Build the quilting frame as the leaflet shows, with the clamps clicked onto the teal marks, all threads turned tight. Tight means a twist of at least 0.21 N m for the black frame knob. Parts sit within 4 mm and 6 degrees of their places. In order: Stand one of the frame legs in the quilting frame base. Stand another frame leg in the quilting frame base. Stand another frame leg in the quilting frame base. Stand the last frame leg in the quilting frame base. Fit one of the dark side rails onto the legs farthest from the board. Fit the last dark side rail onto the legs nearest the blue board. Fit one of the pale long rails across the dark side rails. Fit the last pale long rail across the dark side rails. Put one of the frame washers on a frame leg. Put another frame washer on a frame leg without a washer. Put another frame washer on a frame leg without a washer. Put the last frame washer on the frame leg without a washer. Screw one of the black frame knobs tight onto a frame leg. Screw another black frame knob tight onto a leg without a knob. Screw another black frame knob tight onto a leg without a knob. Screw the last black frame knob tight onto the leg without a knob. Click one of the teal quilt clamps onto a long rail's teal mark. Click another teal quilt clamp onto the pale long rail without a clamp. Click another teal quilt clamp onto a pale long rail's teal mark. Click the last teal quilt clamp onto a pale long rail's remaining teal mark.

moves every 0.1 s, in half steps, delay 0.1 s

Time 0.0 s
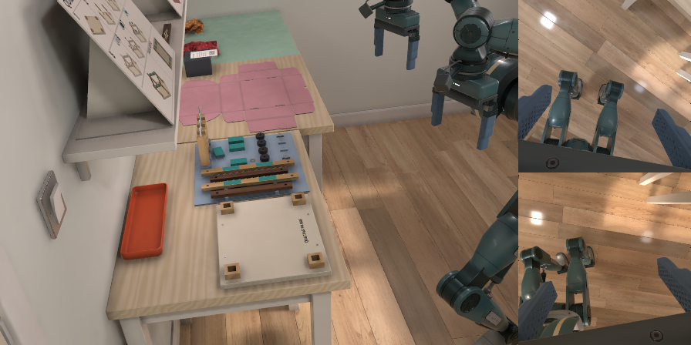C533 R577628566500600500451500587110e627595617 L590634479500600499452501588110e656592445

hold
R500494500 L500494500
R500482500e500482500 L500482500e500482500
R500468500e500466500 L500466500e500464500
R500456500e500458500 L500456500e500458500
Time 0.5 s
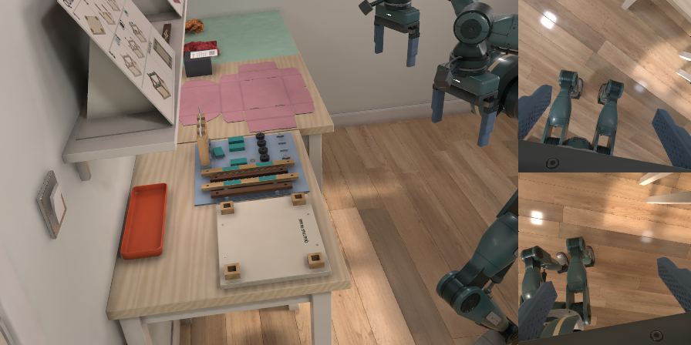C533 R577624566500600500452500587110e628591617 L590630478501600499452501588110e656588446

R500450500e501456497 L500450500e499458503
R500454500e501456497 L500454500e499458503
R500456500e500458500 L500458500e500460500
R500458500e500460500 L500460500e500460500
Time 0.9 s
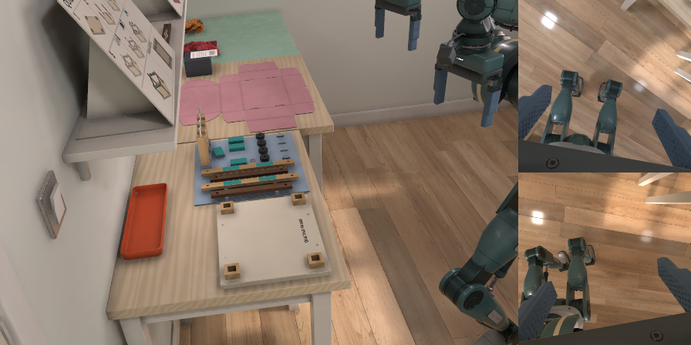C533 R577614566500600500451501587110e628583617 L590621478500600499452501588110e656581446

R500462500e500460500 L500462500e500460500
R500470500e500464504 L500470500e501460497
R500484500e498474505 L500482500e500470496
hold
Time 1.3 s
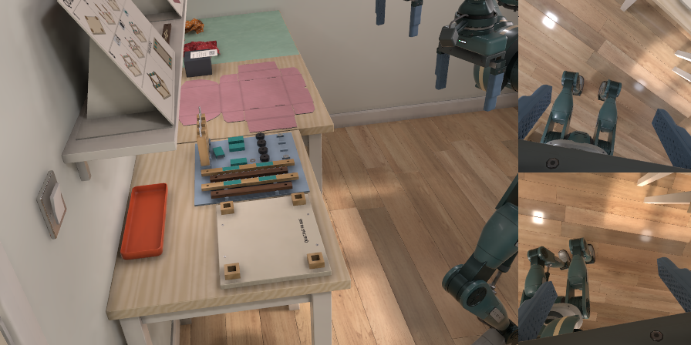C533 R577607566500600500451500587110e627573617 L590613479500600499452501588110e656571445

hold
L500500500
hold
hold
B502498501
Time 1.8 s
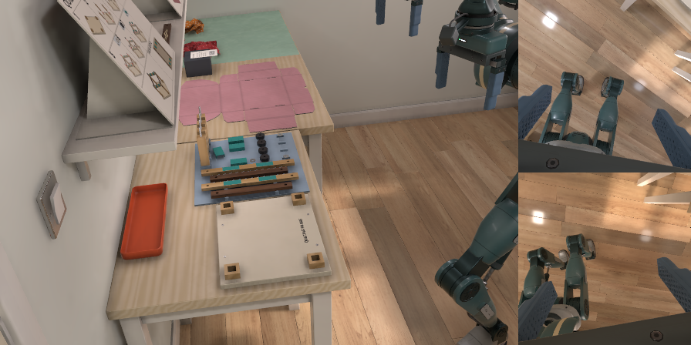C533 R577607566500600500451500587110e627573617 L590613478500600499452501588110e656571445

B507494503
R498500501 B513489507
B520484511
B526479513
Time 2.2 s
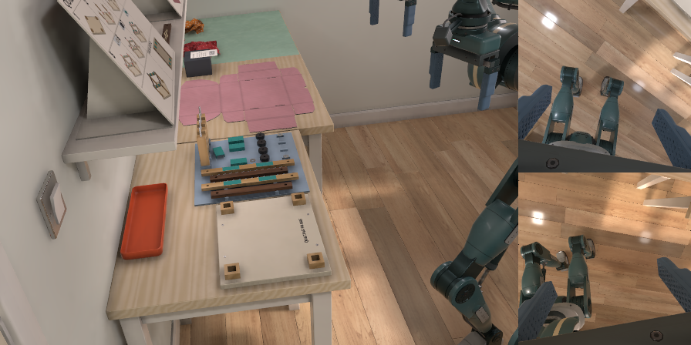C533 R569607565500600500450500586110e619573617 L585613478500600499451501587110e651571446

B531475516
B536471518
B539469520
B541467521
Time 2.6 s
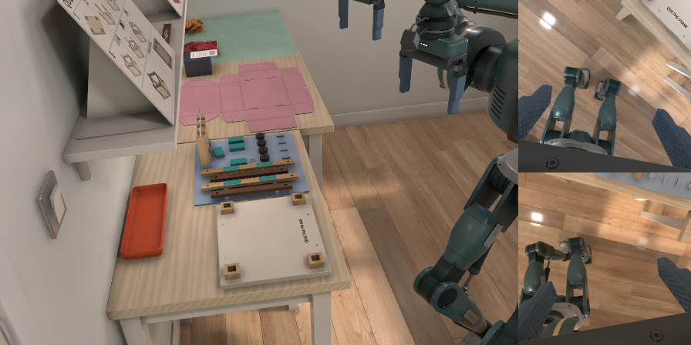C533 R547607562500600500445500584110e594573617 L567613476500600499446501584110e636571448

B543466522
B543465522
B542466521
B540468521
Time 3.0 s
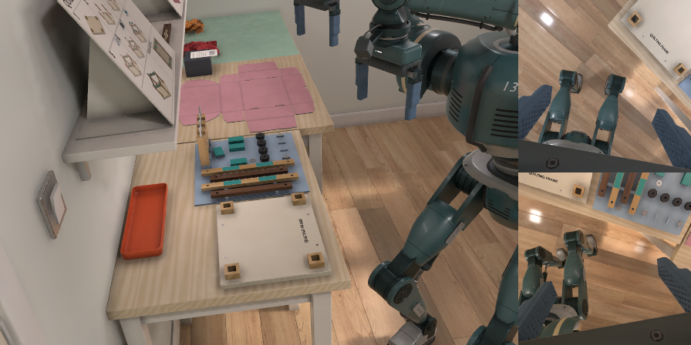C533 R521607557500600500440501580110e564573615 L547613472501600499440501580110e617571449

B538470519
B534473517
B528477515
B522482512
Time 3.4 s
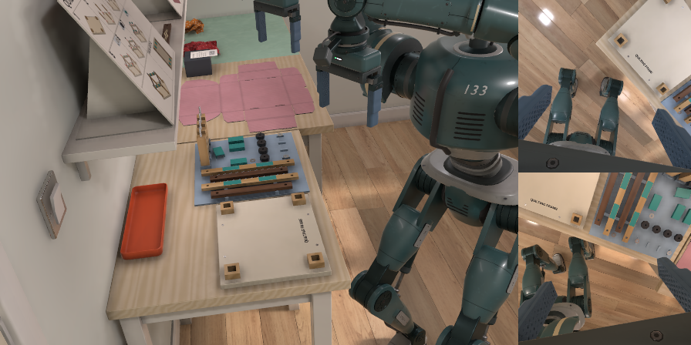C533 R502607552501600500436501577110e545573612 L532613468501600500437501577110e605571448

B517486509
B511491505
hold
hold
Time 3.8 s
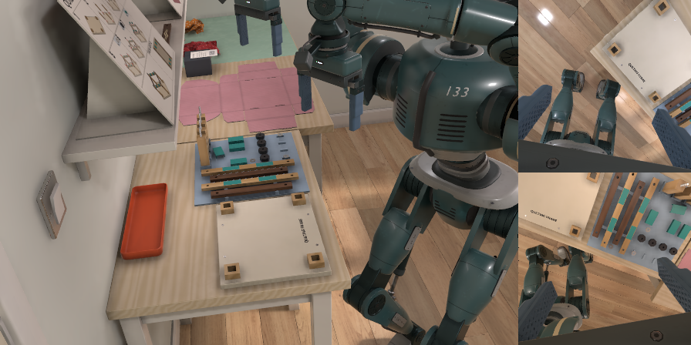C533 R493607549501600500434501575110e532573610 L524613466501600500435501576110e597571448

hold
hold
hold
hold
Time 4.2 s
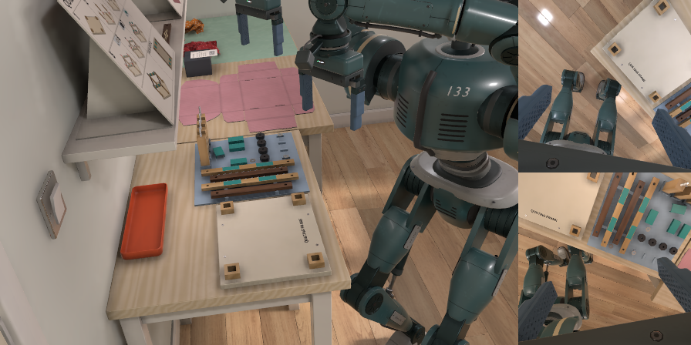C533 R493607549500600500434500575110e532573610 L525613466501600500435501576110e597571448

hold
R485522511499506503460 L505500493
R468548522498512505460 L510500484
R456568532496518506460 L518500469
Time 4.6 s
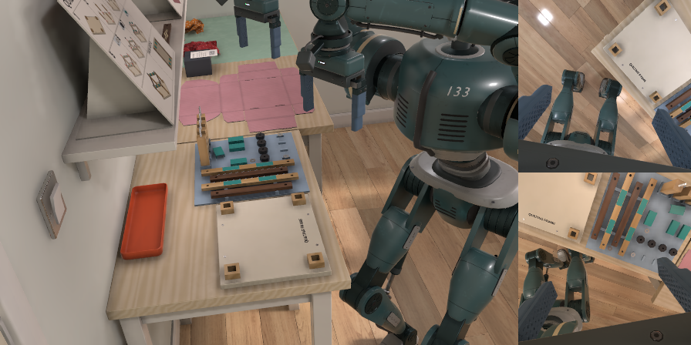C533 R490612551498600499437500578101e531576613 L526613465501600500435501576110e598571447

R450578539497522508460 L529500453
R447584541498522510460 L539500439
R445584542498522510460e491544533 L546500429e552500460
R445584542495522509460e496540529 L551500422e556500460
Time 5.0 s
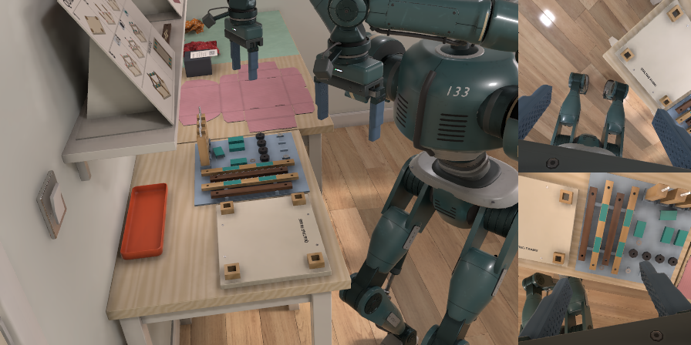C533 R478630560492600497451499587065e528587621 L534613452500600500435501576110e607571438

R445586542496522511467 L554498419e559508456
R445586542498522510500 L556500413e557512457
R445584542498524510500 L555500411e555514462
R445584542496524511500 L551500418e551516467
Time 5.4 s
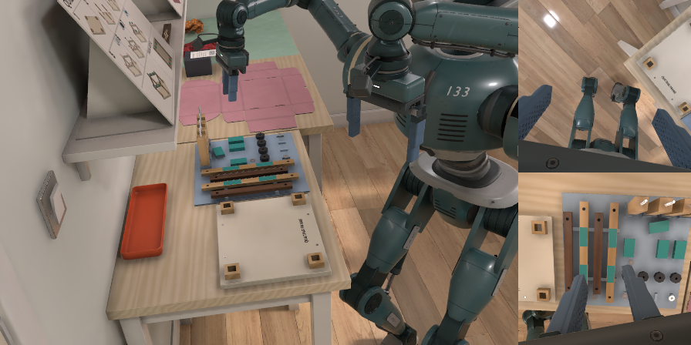C533 R468647568486599496465499594034e527593625 L545613435500600500435500576110e617572431

R446584544496522511500 L548498428e544516472
R446582544498522510500 L539500439e536514478
R447578543498522510500 L533500449e528512484
R456564534497518508500 L523500465
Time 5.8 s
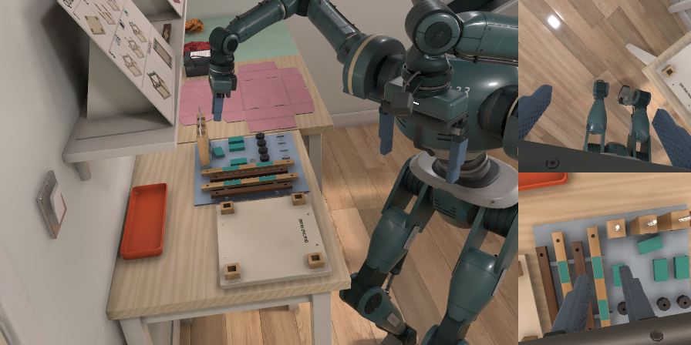C533 R456665577478598496481499598032e525598627 L555613420501600500435500576110e627576424

R468546526498512505500 L514500478
R483524515500506504500 L506500490
hold
L500500500
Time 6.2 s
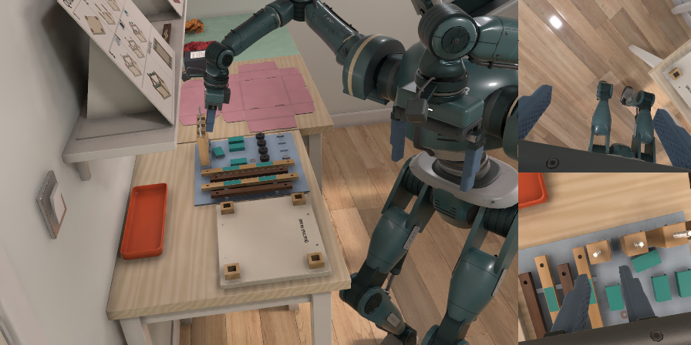C533 R450674581474597497489500599032e523601627 L558613416501600500435501576110e630577423

hold
R497502499
R485512496
R474524492
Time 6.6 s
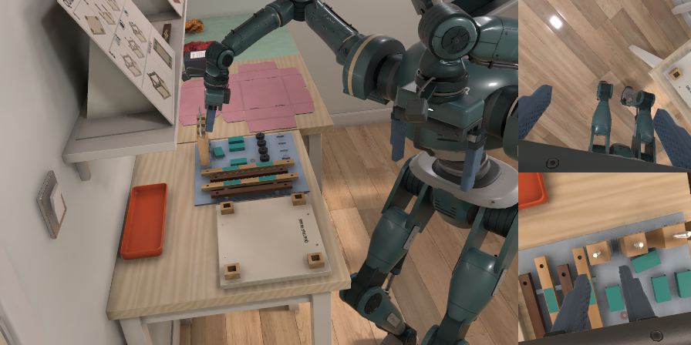C533 R450674581474597497489500599032e523601627 L558613416501600500435501576110e630577423

R472534493499500498500
R476538496
R483536497
R490528498
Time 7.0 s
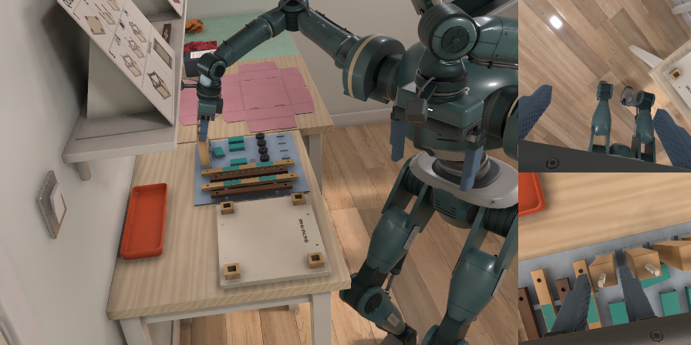C533 R444682580475597497489501599032e517608625 L558613416501600500435501576110e630577423

R496516500
R497506499
hold
hold
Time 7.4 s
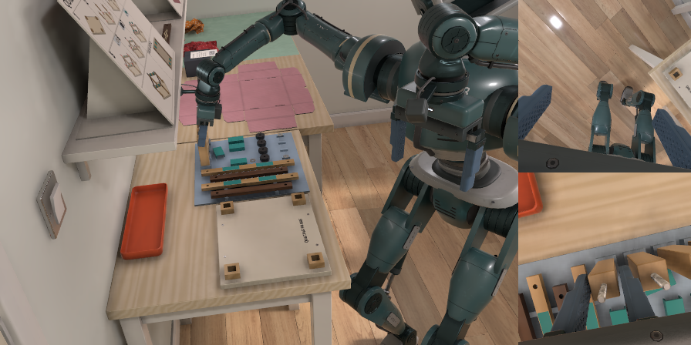C533 R443685580475597497489501599032e515610625 L558613416501600500435501576110e630577423

R500498500500500500468
hold
hold
hold
hold
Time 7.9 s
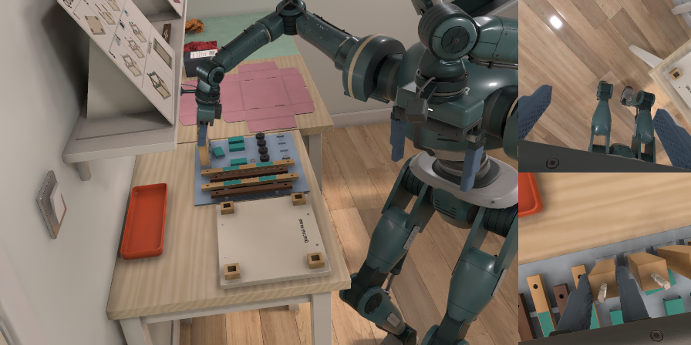C533 R443685580475597497489501599025e515610625 L558613416501600500435501576110e630577423

hold
R500476500
R503452496
R508448479
R511460453
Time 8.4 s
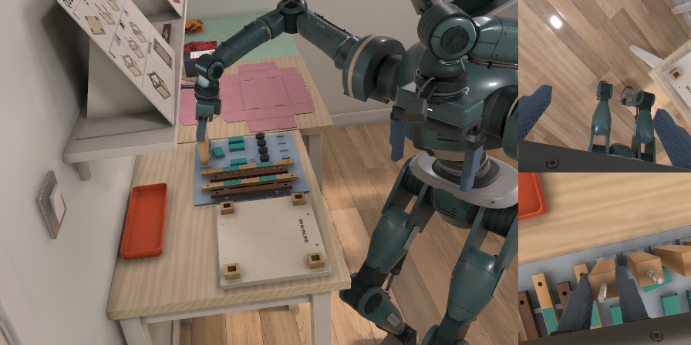C533 R444678579475597497489501599025e516609625 L558613416501600500435501576110e630577423

R515482424
R519498406
R517502421
R512502446e459646471
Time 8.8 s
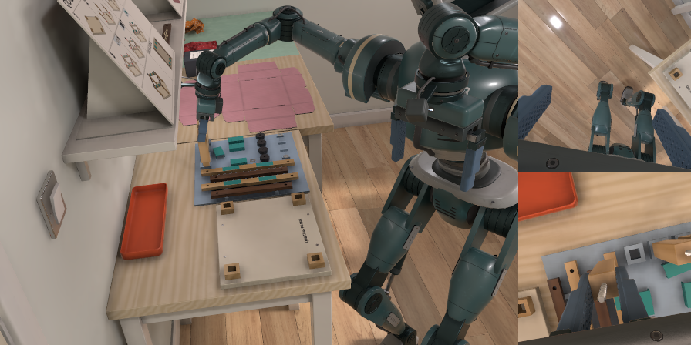C533 R447674564475597497489500599025e510618623 L558613416501600500435501576110e630577423

R510502455500502500500e467646458
R510500451e469600448
R514502436500500500500e468562442
R519502411e461546428
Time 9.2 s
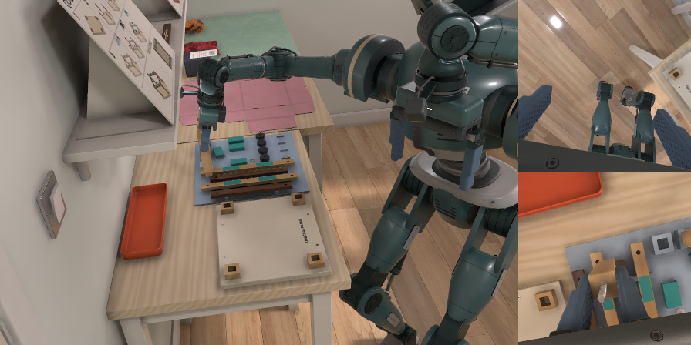C533 R450675551475597497490500599025e500648611 L558613416501600500435501576110e630577423

R521500397e457526421
R522500394e457504421
R522500394e461492423
R522500394e465484423
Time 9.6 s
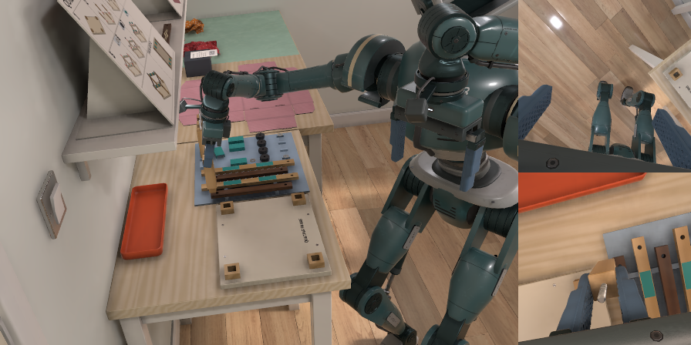C533 R454675532475597497490500599025e493651598 L558613416501600500435501576110e630577423

R521500395e470480419
R523500396e474476419
R523500396e478468417
R521498397e484472412
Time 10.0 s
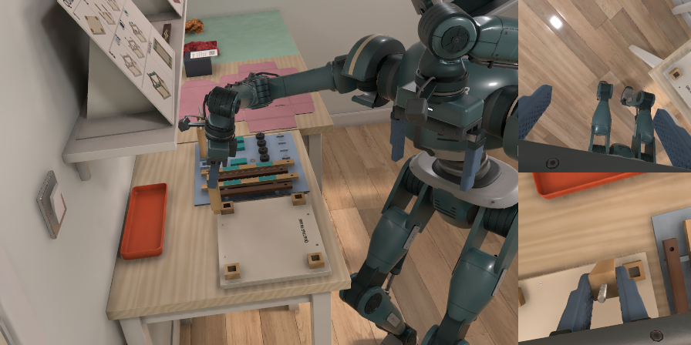C533 R460675505475597497490500599025e485645575 L558613416501600500435501576110e630577423

R521498395e494488403
R522500394500502500500e503496399
R523502396
R522500398
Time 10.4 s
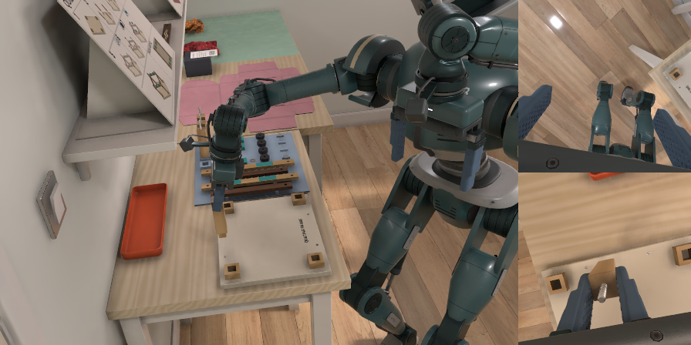C533 R464675485475597498490500600025e484643558 L558613416501600500435501576110e630577423

R520500413
R515500433
R508500461
R504500485
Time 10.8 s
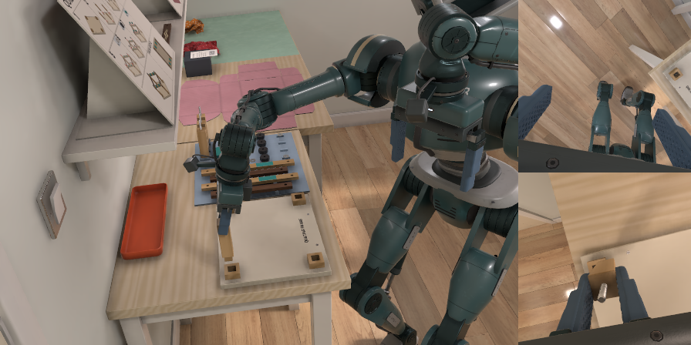C533 R469675465475597498491500600025e489641538 L558613416501600500435501576110e630577423

hold
hold
hold
R502502499
R503506496500498500500
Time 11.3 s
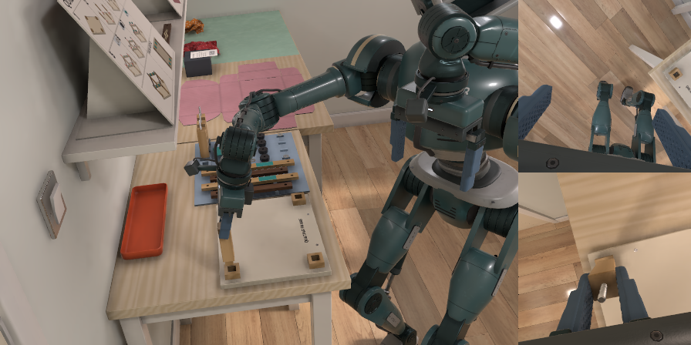C533 R469675464475597497490500600025e489641538 L558613416501600500435501576110e630577423

R505508496
R505510496500498500500
R503510496
R502510499
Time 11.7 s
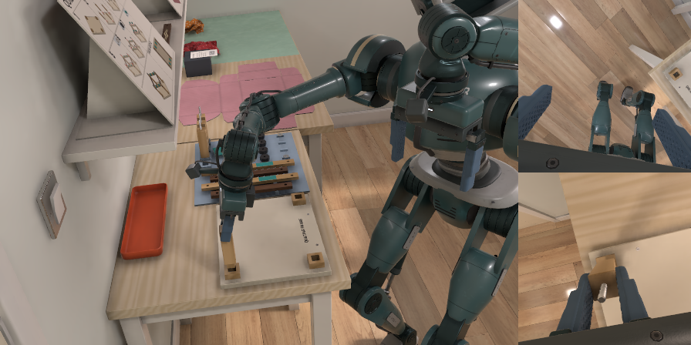C533 R470676463475597497489500599025e489642537 L558613416501600500435501576110e630577423

R500510500
R500510500
R500510500
R500512500
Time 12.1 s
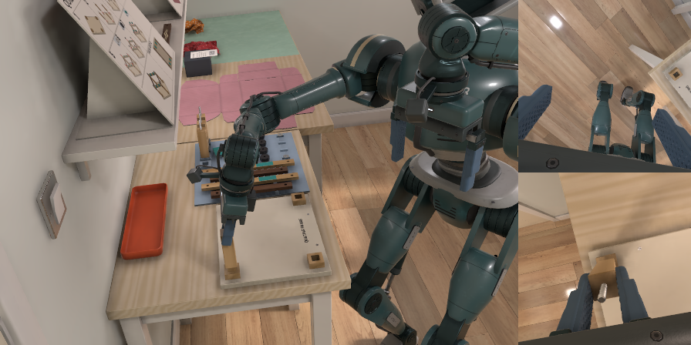C533 R470679463475597497489500599025e490643537 L558613416501600500435501576110e630577423

R500512500
R500512500
R500510500
R500508500
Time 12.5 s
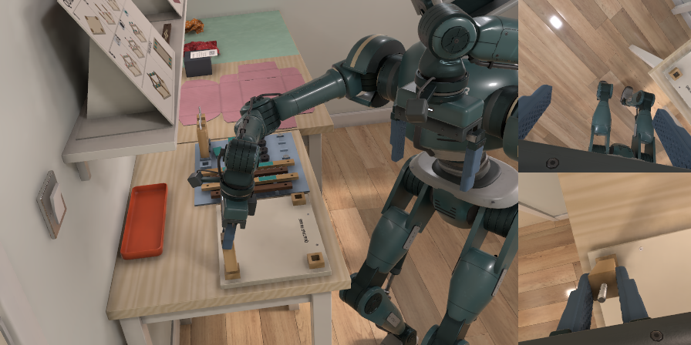C533 R470682463475597497489500599025e490645538 L558613416501600500435501576110e630577423

R500506500
hold
hold
R500500500
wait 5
R500502500500500500510
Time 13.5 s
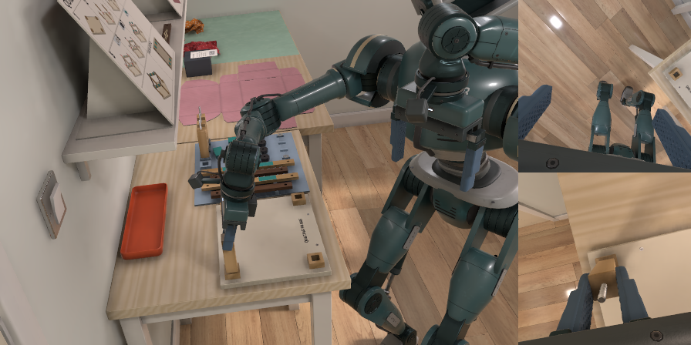C533 R470682463475597497489500599025e490645538 L558613416501600500435501576110e630577423

R500502500500500500507
hold
hold
hold
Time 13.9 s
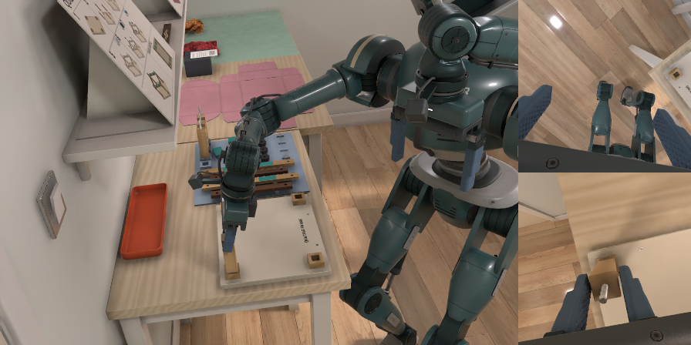C533 R470682463475597497489500599032e490645538 L558613416501600500435501576110e630577423

hold
R503488501
R509464500
R512440506
R505426520e488454517
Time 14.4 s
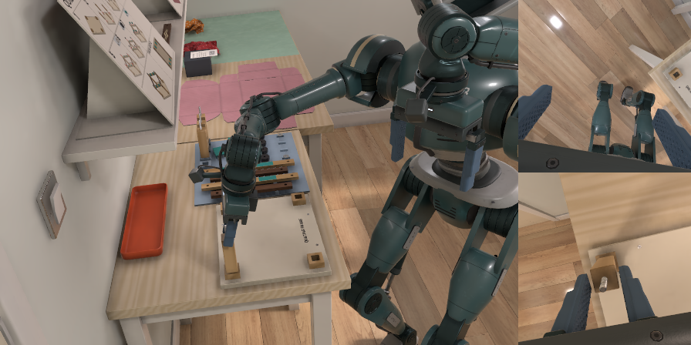C533 R471675463475597497489500599032e489642537 L558613416501600500435501576110e630577423

R495432545e478438546
R486466578500500500500e472450585
R482496602e474474608
R481508609
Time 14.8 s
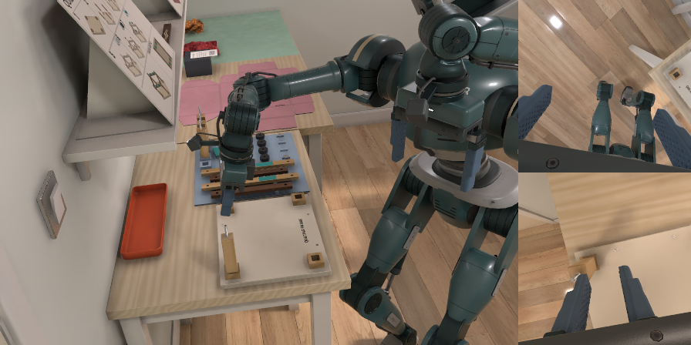C533 R470666476474597497489500599032e485633547 L558613416501600500435501576110e630577423

R483508608
R483508608
R481508609
R481508609
